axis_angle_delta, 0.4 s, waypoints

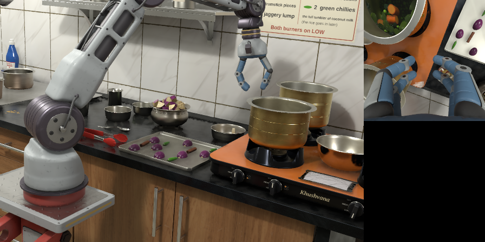R 873 -307 246, 3 -18 -98, -28 94 -18, 36, tips 18 -26 146, 18 26 147, -18 26 147, -18 -26 146. Camera -476 -845 509, 83 49 -27, 53 -85 6

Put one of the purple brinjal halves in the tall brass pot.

position: -8.6 7.8 -10.2; rotation: 0.30 0.77 -0.56 17.6; gripper: 3.6; thumb: 0.0 0.0 0.0; index: 0.0 0.0 0.0; middle: 0.0 0.0 0.0; ring: 0.0 0.0 0.0
